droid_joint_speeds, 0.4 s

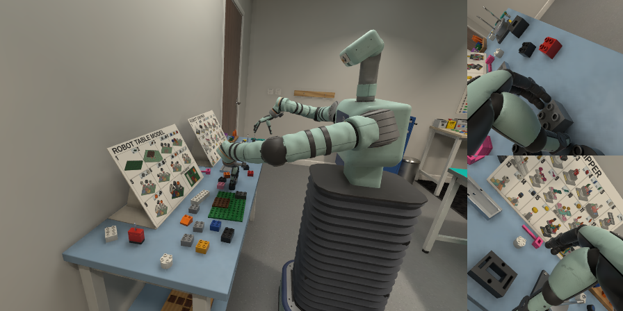R joints 13 79 2 124 88 -88 64, 440 -373 182, 0 0 -100, 100 0 0, 81, tips 13 -10 103, 18 89 104, 3 90 105. L joints 75 31 -78 64 128 -59 -44, 532 10 20, 0 0 -100, 5 100 0, 46, tips 13 -10 105, 18 -68 105, 4 -68 105. Torso joints 257. Base. Camera 352 948 483, 19 -92 -33, -98 -21 5

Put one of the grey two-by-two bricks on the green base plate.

[0.00, 0.00, 0.00, 0.00, 0.00, 0.00, 0.00, 0.00, 0.000, 0.000, 0.000, 0.000, 0.000, 0.000, 0.000, 0.000, 0.000, 0.00, 0.00, 0.00, 0.00, 0.00, 0.00, 0.00, 0.55, 0.000, -0.013, 0.000, 0.000, 0.013, 0.000, 0.000, 0.014, 0.000, 0.000, 0.000, 0.000, 0.000]
